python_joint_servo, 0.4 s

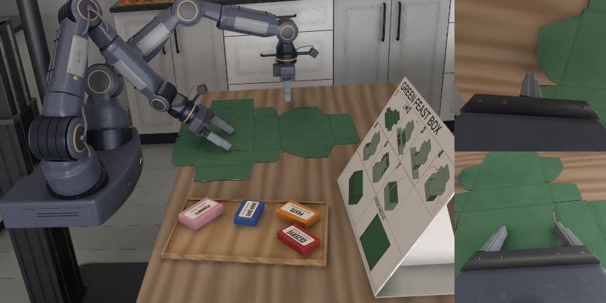R joints -84 64 -41 116 -101 18 156, 447 76 18, 79 1 -62, 1 -100 0, 100. L joints 5 53 -8 50 -13 75 -5, 627 329 37, -1 0 -100, 2 -100 0, 0. Torso joints 415. Base. Camera 616 -1375 699, -11 89 -45, 99 8 -8
right.servo_j([-1.472, 1.121, -0.715, 2.022, -1.757, 0.308, 2.726])
right.gripper.move(0.100)
left.servo_j([0.091, 0.932, -0.145, 0.867, -0.236, 1.303, -0.094])
left.gripper.move(0.000)
torso.move(0.415)
base.move(0.000, 0.000, 0.000)

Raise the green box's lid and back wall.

right.servo_j([-1.447, 1.137, -0.689, 2.017, -1.788, 0.313, 2.760])
left.servo_j([0.121, 1.127, -0.136, 0.519, -0.225, 1.443, -0.134])
torso.move(0.413)
